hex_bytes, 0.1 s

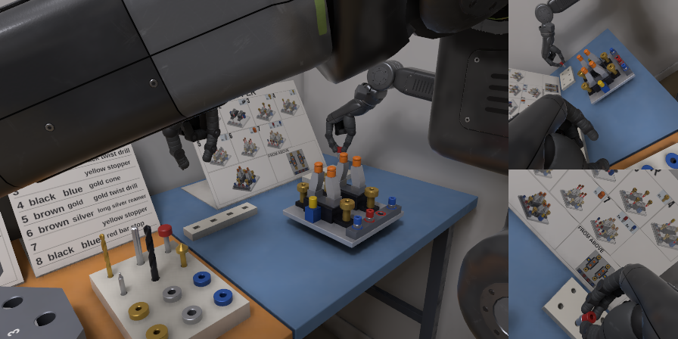R 220 312 961, 0 100 1, -79 0 62, 7, tips 15 35 124, 23 57 125, 6 57 125, -10 40 60, -21 40 54. L -96 175 524, 0 100 0, -73 0 -68, 14, tips 15 -26 124, 15 -67 126, 6 -43 74, -10 -40 66, -21 -39 59. Base. Camera 425, -2 36 93, 100 4 0

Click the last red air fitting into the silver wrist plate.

8D674173E7FA7FB7B9FFF8008147F98017F37FF7FF7F37F98018077ED7FD8077EE800800800800800800DB7800800800800800800800800800800800800800800800800800800
